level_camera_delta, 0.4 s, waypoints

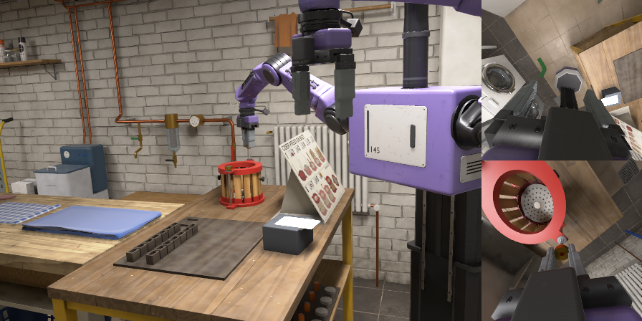R 19 279 1822, 0 100 0, -54 0 84, 27. L 131 58 721, 0 100 0, -49 0 87, 94. Base. Camera 494, -1 19 98, 100 6 0

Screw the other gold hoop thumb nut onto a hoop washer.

R500505500500500500473 L500500500 B500500500
